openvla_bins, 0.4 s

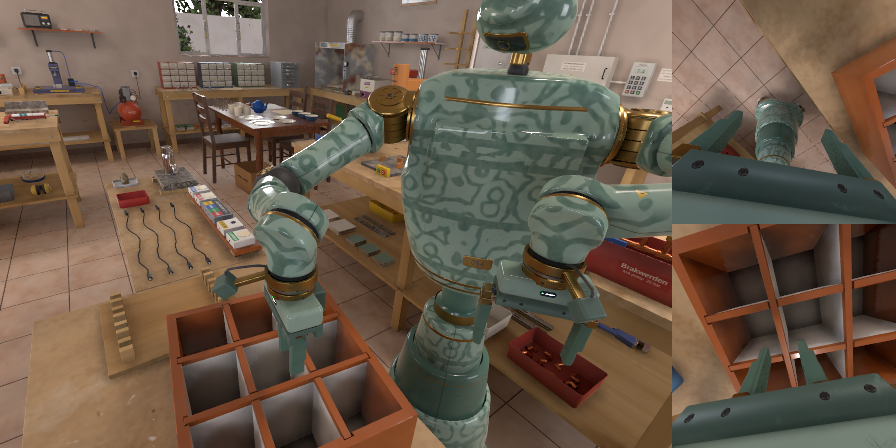R -67 193 528, -6 90 44, -44 -42 80, 38. L 271 174 517, -5 89 44, -95 -17 24, 110. Base. Camera 616, 4 -89 -45

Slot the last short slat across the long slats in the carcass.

147 89 127 128 128 128 88 128 128 128 128 128 128 255 128 128 128
